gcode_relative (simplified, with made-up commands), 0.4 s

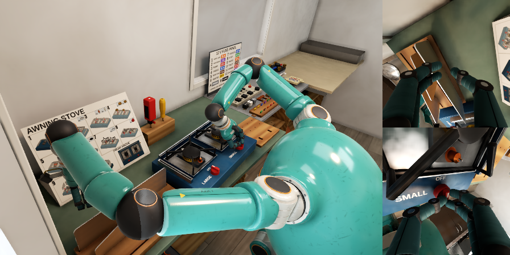R 336 -171 99, -33 -53 -78, 17 -84 51, 0, tips 0 -7 141, 12 13 147, -12 5 146. L 560 444 153, -6 -2 -100, 82 -57 -4, 16, tips 0 17 145, 12 -16 146, -12 -16 147. Base. Camera 47 699 752, 44 -71 -55, -83 -56 5

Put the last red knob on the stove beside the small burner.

T1 G91 G1 X-0.1 Y0.0 Z-3.2
T1 M100 (index) 0.0 -0.1 -1.0
T2 G91 G1 X0.0 Y0.0 Z0.0 A0.0 B0.0 C0.0 S16.2
